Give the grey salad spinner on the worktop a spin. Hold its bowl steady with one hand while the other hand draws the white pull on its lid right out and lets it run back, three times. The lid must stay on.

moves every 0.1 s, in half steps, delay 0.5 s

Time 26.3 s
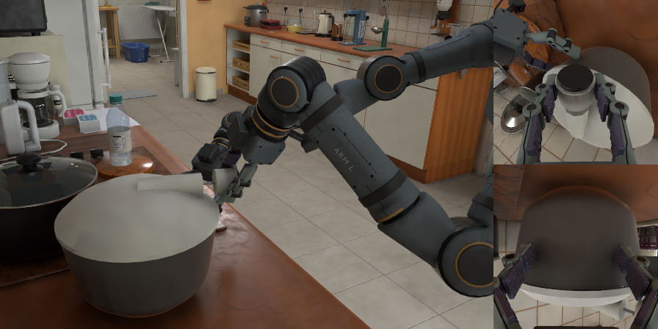C522 R473602448456549425586500449098e575545496 L495577429457581539520551416043e578582382

hold
hold
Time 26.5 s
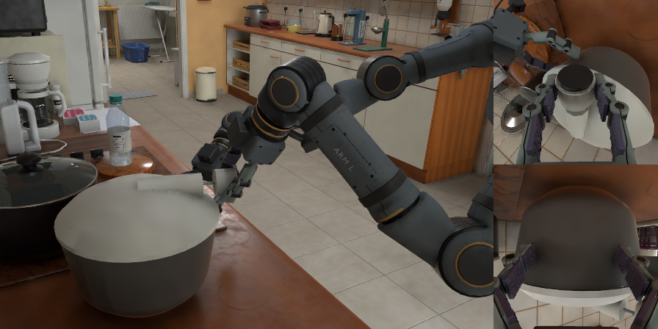C522 R473602448456549425586500449098e575545496 L495577429457581539520551416043e578582382

hold
hold
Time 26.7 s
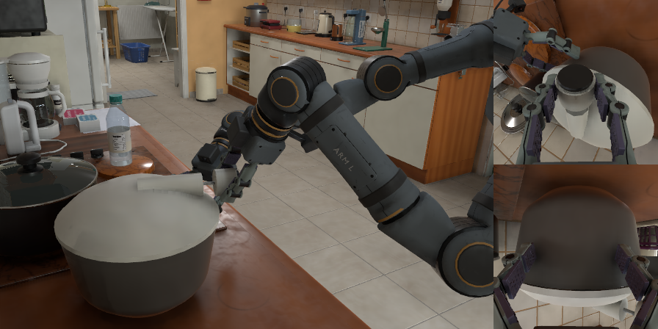C522 R473602448456549425586500449098e575545496 L495577429457581539520551416043e578582382

hold
hold
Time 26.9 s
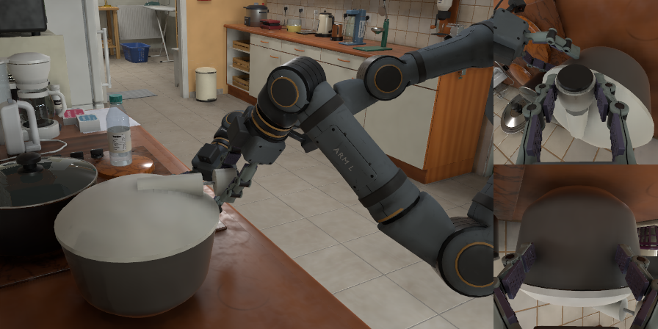C522 R473602448456549425586500449098e575545496 L495577429457581539520551416043e578582382

hold
hold
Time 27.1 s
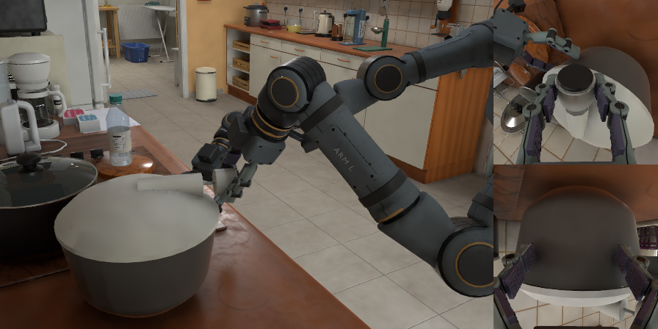C522 R473602448456549425586500449098e575545496 L495577429457581539520551416043e578582382

hold
hold
